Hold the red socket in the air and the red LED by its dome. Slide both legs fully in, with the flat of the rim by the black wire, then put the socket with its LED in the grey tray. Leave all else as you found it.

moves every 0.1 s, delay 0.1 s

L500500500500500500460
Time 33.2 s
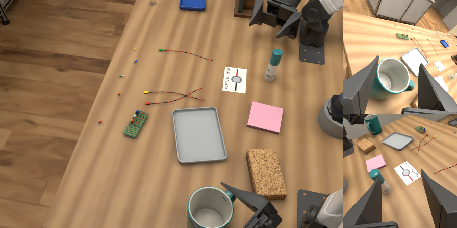C552 R562639425445537425419497558075 L517633308444535575564461566075

L497491503499500500460
L492478508499501500460
L488468513494504502482
L487467515488508503500
L485475518482513504500
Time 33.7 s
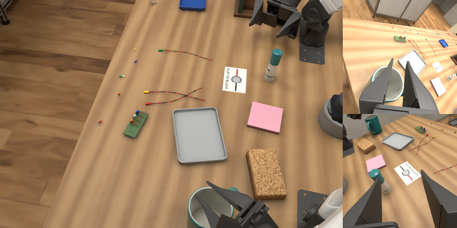C552 R562639425445537425418497558075 L514625312446538576567465565024

L480485523477516505500
L477498527474518506500
L476509529472519507500
L475516527472519507500
L472519526472519507500
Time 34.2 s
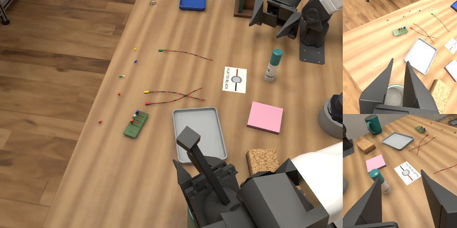C552 R562639425445537425418497558075 L505623325464563569587496550024

L471520526472519507500
L471521526472519507500
L471521526471520507500
L470521526471520508500
L470521527472521508500
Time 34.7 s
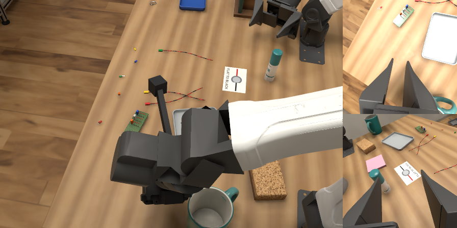C552 R562639425445537425418497558075 L492635339474588540597523511024

L471521527472521507500
L472520527472521506500
L474519527472521506500
L475520527472520505500
L476522527471520504500
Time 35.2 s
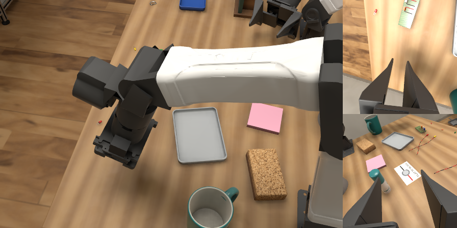C552 R562639425445537425418497558075 L479643351471595509590531470024

L476522527471520504500
L476521527471521504500
L477520527472520504500
L478518525474519503500
L479518524476517503500
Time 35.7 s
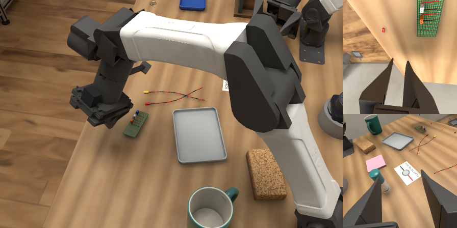C552 R562639425445537425418497558075 L466652365458588477571516432024

L481517521479514502500
L489514514485510500500
L496510507491505499500
hold
hold
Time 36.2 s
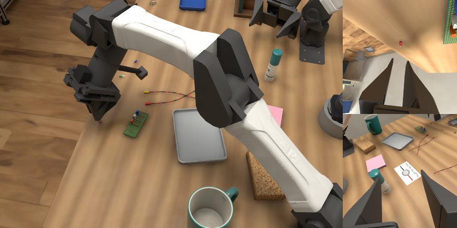C552 R562639425445537425418497558075 L459656373450579465559502419024

L503512502498500499491
L505519504498499499500
L506525505498497500500
L506527505498497500500
L504522504
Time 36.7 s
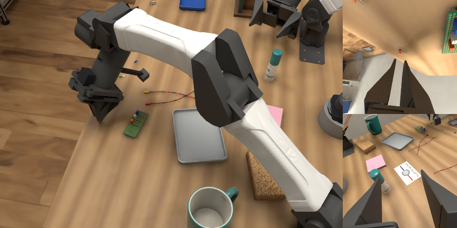C552 R562639425445537425418497558075 L460661374450579464561502420015

hold
L501510500
L501509500
hold
L500507500
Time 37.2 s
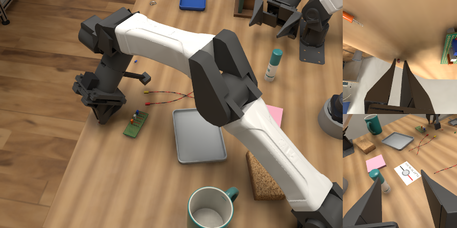C552 R562639425445537425418497558075 L461664374451579463561501421015

L498507498
L496508497
L496508498
hold
hold
L496506499
L495506499
hold
L495505499
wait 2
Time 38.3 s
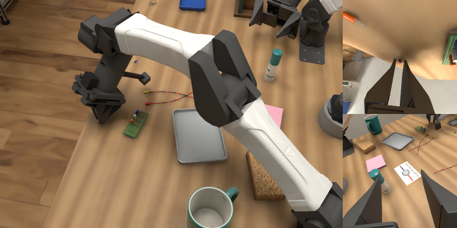C552 R562639425445537425418497558075 L460664374451579463561501421015

L496506497
L495507496
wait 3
L499506501500500499500
L500506503501500499500
L500506502502500499500
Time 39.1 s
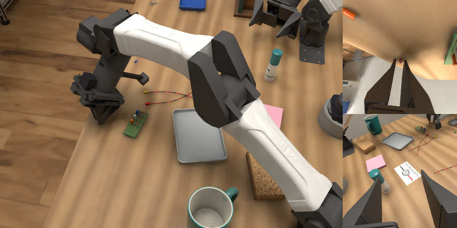C552 R562639425445537425418497558075 L460664375451579464561502421015

L499506501
hold
hold
L501506502501500498500
L502506502
hold
L501506501501500498500
hold
hold
L502506502501500498485
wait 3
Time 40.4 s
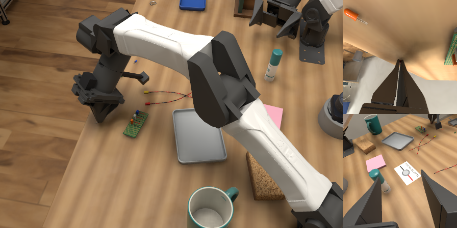C552 R562639425445537425418497558075 L460664375451579464561502421004

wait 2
R492502495505496503460 L505493499500502499500
R484504490511492506460 L508480498499505502500
R478505486516488510461 L508470496496510507500
R476505485518487511500 L505463499494516513500
R470504485521485513500 L503459502493521519500
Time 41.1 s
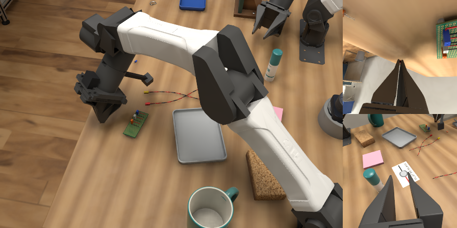C552 R557640422450543425414485548025 L462661373448577464556500417004

R466503484522484515500 L503457502491524522500
R464503484523483516500 L505458499489525523500
R466504483524483516500 L508461497488525523500
R465504483524483516500 L512465495488525523500
R463506483524483516500 L516466495488525523500
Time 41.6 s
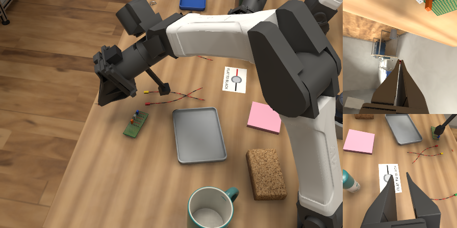C552 R544643414461561432411456512024 L464643374415549483519499402004

R462506483524483516500 L520466494488525523500
R464505483523483515500 L522467495489525522500
R465505483523483514500 L523470494489526522500
R466506483523483514500 L524472494489526523500
R467506482523484514500 L526473494489526523500
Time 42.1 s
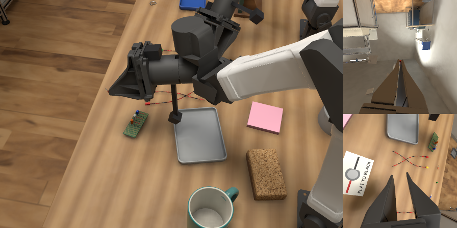C552 R527646407462577448428441464024 L472630370402514516481479404004

R467507482523484513500 L524473492489525522500
R468508482523484512500 L524473490490525522500
R469509483524483512500 L526474491490525523500
R471508483524483512500 L527475491489525523500
R470508482524483512500 L528475491488525523500
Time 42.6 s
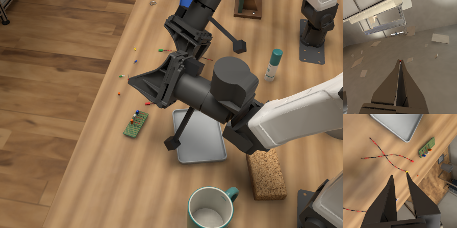C552 R511649399455584469458449425024 L484618367419487557456450425004

R471510482524483512500 L528475490489525523500
R472513483524483512500 L529476491489525522500
R474515485523483511500 L528479492489524521500
R475515486521484511500 L527480493489522520500
R475514486518487510500 L524483493490519518500
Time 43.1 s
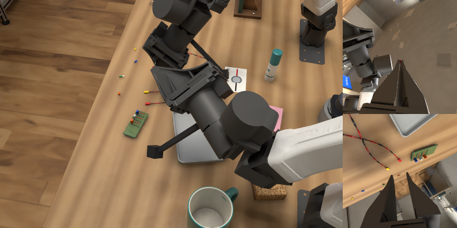C552 R496653392443582488491479403024 L497607363458477588454422457004

R478512486514490509500 L520483494493516515500
R484508490508493506500 L511485496496510511500
R492504494504497503500
hold
L501492499
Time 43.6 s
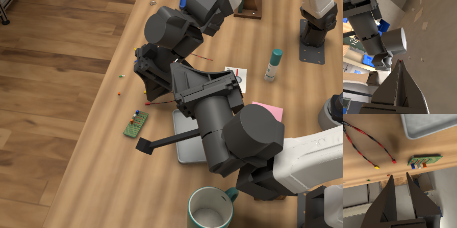C552 R489657388437577495507499400024 L505603361483482597461411476004

hold
hold
R498512500502497500491
R499521504504495499500
R501528506505493498500
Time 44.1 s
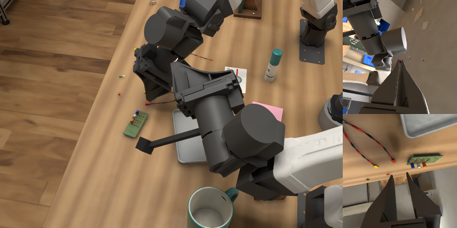C552 R488657388436577495508500400022 L505603361483482597461411476004

R501530508505493497500
R501524508504496497500
hold
R500510504
hold
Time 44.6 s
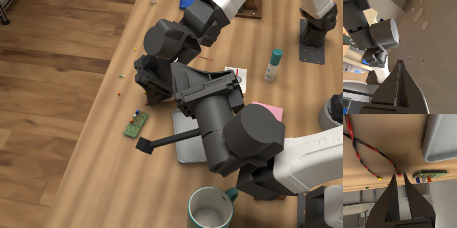C552 R489665390438578495516506401015 L505603361483482597461411476004

R499509503
R496508503
R493507502501500499497
R493505501
hold
hold
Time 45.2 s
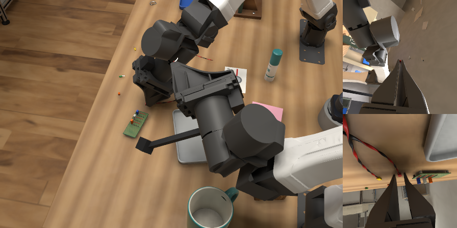C552 R487665390438578495516506401015 L505603361483482597461411476004

R498505503500499499485
hold
hold
R499505502501500499500
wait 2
R497494500500500503500
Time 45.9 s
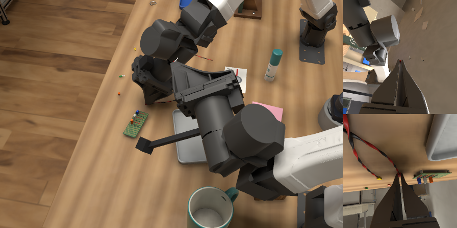C552 R487665390438579495516506401005 L505603361483482597461411476004

R495484498499499508500
R493477500499500511500
R491474499499500511500
R484475492498500512500
R479479485498499511500
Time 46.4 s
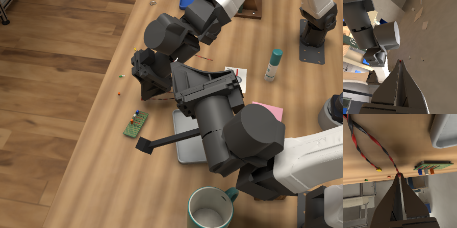C552 R484661390431572495515507401005 L505603361483482597461411476004

R478483481
R476490478
R478499479500500502500
R483507482501501500500
R491510489
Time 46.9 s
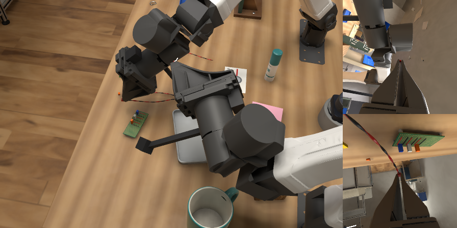C552 R473653382423564492515506401005 L505603361483481597461411476004

hold
hold
hold
R501490498499501497500 L503496503501501503500
R502475498496501494500 L506498507501502502500
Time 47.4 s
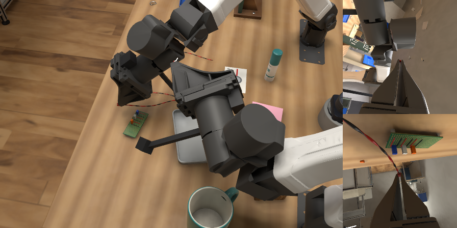C552 R472653381425565493514506401005 L505603361483481597462411476004

R507465498490500490500 L507503511500503501500
R515465504485499486500 L509508514500505499500
R529465513480500482500 L511511517500506498500
R540459518477501481500 L513512520500506497500
R547453518475501481500 L513512521499506497500
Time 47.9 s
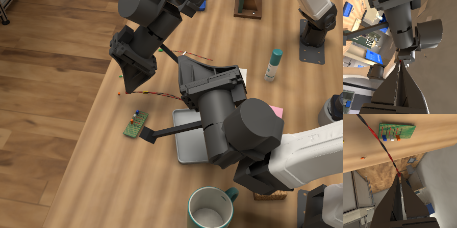C552 R482640382443578474513477404005 L510605368491481598459411479004

R550453517475501481500 L512512520499506497500
R553459517475500480500 L511514519499506497500
R556464518476500479500 L512513520500506497500
R556467518476500478500 L513511521500506498500
R554467518477500478500 L514510521500506498500
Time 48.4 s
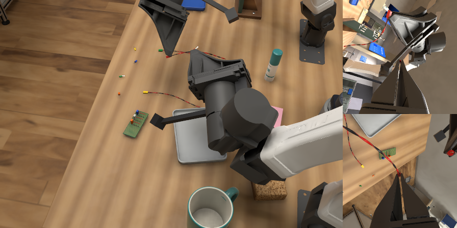C552 R503623389465575443500440420005 L516609377501482598453413484004

R554466518476500478500 L514509520500506498500
R553465517476500479500 L513505520500506498500
R551466516477500480500 L513500519501505499500
R546470514479500481500 L511495518501505499500
R532482504483500484500 L510492516
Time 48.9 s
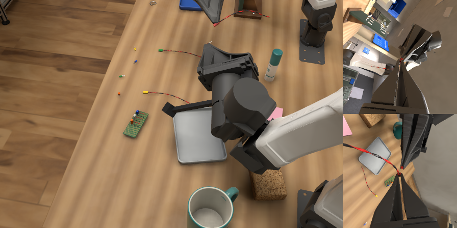C552 R529607396489552415474416452005 L524613386511482598448415491004

R516494494487500488500 L507492513
R506499494 L505494508
L502493504501500501500
L500493502
hold
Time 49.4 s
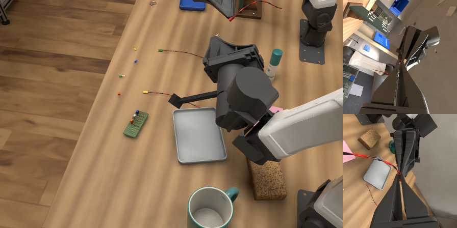C552 R533606395494543410464415462005 L526612390512483598447416492004

hold
hold
hold
R502497498498499500500
R500500497498500500500 L501492502
R497505496498500499500 L502491503502499502500
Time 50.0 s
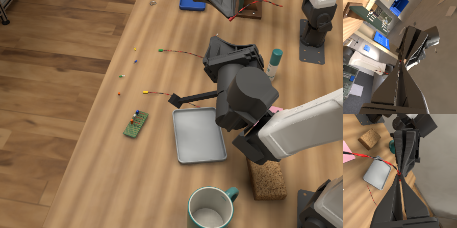C552 R533606395494543410464415462005 L527612390512483598447416492004

R495510495497501497500 L504490504503498503500
R495512494497501496500 L504492503503497503500
R496512495 L503493502
L502496500
hold
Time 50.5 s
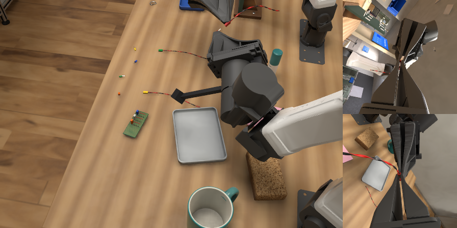C552 R530609394493541409461415465005 L528610391510480597449415488004

hold
L503495502
L504491503
L503492503
L500493502
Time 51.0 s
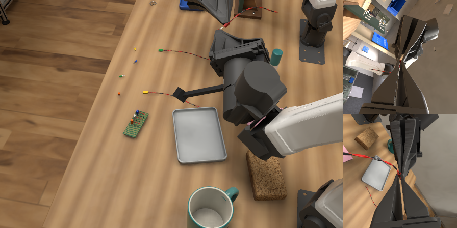C552 R530609394493541409461415465005 L529609391510481598448415489004

hold
hold
hold
hold
hold
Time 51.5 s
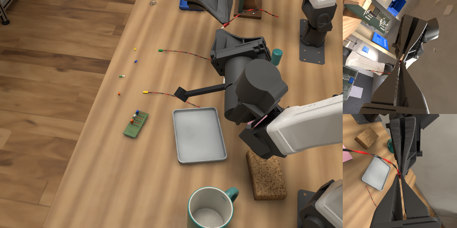C552 R530609394493541409461415465005 L529609392510481598448415489004

hold
hold
hold
hold
hold
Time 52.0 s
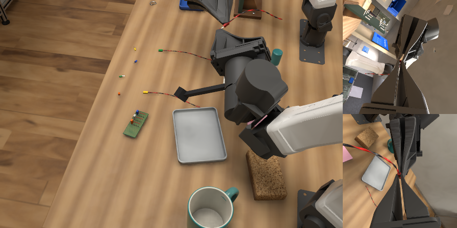C552 R530609394493541409461415465005 L529609392510481598448415489004

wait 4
L500492502502500502500
R499504496 L501492502
L501491502
R499505496 L502491503
hold
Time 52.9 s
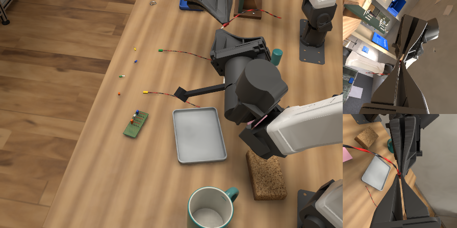C552 R530609394493541409461415465005 L529609392510481598448415489004

hold
L503490503
hold
R499505496500499499500 L503490503503501503500
R496505499501500501500 L505489502503502504500
R493505501502501502500 L506487502504503505500
R492506501503502502500 L506486502505503505500
L505485501
R493507501 L505484501505503506500
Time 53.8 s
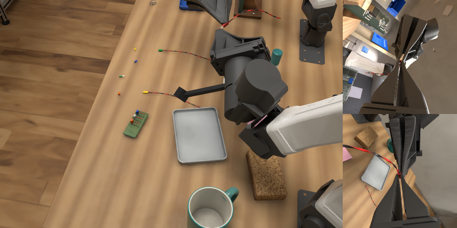C552 R529610394492541409461415465005 L529609392510481598448416489004

hold
R493508500 L506483501505502506500
L505483501
R493506500 L506485501504503505500
R494505499502501502500 L507488502503504505500
R493505500 L507488502
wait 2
R492504500502500503500 L505488502504505504500
R491503500501499503500 L504489503504507504500
R492503499501497503500 L505490503504507504500
R494503499500497502500 L507491503503507503500
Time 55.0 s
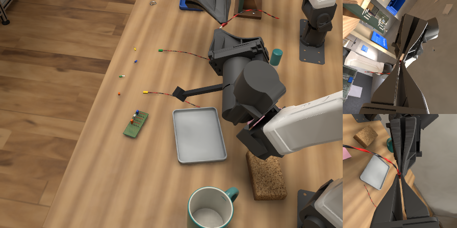C552 R529609394492541409463414465005 L528609392512479597448416488004

R494504500500497501500 L508491503503507503500
R495504500500497501500 L508492503503508503500
hold
hold
R495504500501500501500
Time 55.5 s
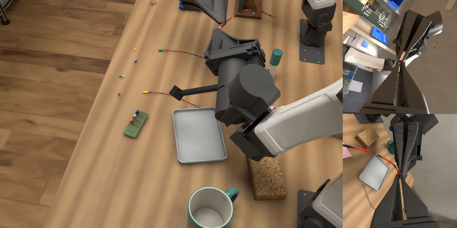C552 R528609394496540408466413464005 L528609392516478596446416489004

R495504500
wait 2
R494505500 L509490503502505504500
R493506499502500501500 L511489504502506505500
R492507500 L511488504
R490508500 L512487504502506505500
R490509499502500502500 L514486504503507505500
R490509500 L515485503503507506500
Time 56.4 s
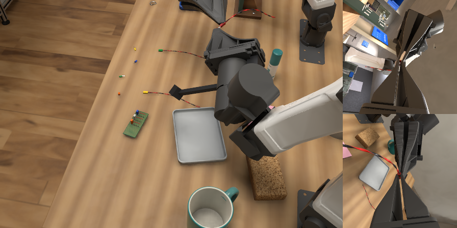C552 R528610394497540408466413463005 L528609392516478596446416490004

L516484503
hold
R491508499503501503500
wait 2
R488510500 L518482504504508508500
R487511499504501504500 L520480504504509508500
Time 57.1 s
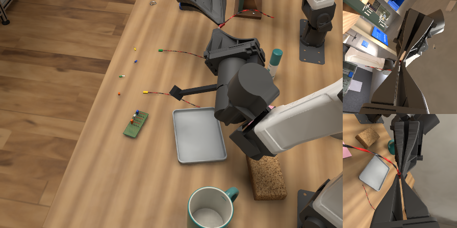C552 R528610394498540408467413463005 L528609392516478596446417490004

R486513499 L522478504505510509500
R485514500505501504500 L523478504
R486515499 L523479503
R486515500
hold
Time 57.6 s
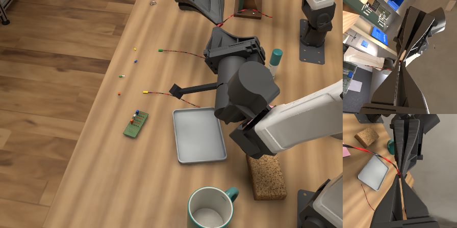C552 R527610394498540408467413463005 L528608392516478596446417490004

hold
R486516500 L526478504506512511500
R485518500505501505500 L527477504
L528477504506513511500
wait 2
R492509500503501502500 L513488501503507506500
R498500500500500501500 L500498499501501502500
R501497499499499500500 L496502499500500500500
R502495498 L495504499500499499500
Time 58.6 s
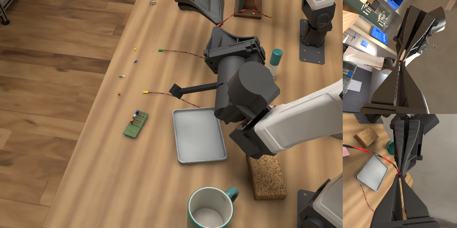C552 R527609394498538408468412464005 L527608392515477596445417489004

R502494499498499499500 L496504500
hold
L497504500499500498500
hold
L496504500499499498516
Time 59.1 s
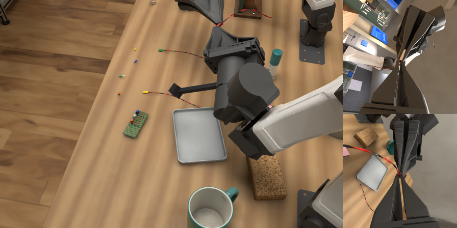C552 R527609394499538408469412464005 L527608392515477596446417488004

hold
hold
hold
R502495499 L496504499
R500497499499499500500 L494505495499498498500
R499498499500500501500 L491506490499496499500
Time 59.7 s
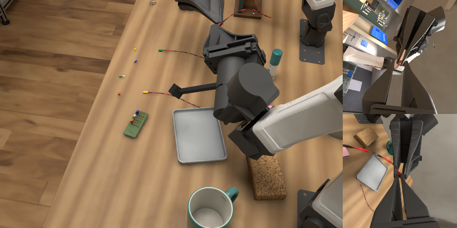C552 R527609394499538408468412464005 L527608392515477596446417488020

R499499500500500501500 L486513483498494498500
R499500498500499502500 L481514477498491497500
R498506492503497506500 L469503472499488499500
R495514486507495511500 L458489468502485502500
R493521479511492516500 L453480463503483504500
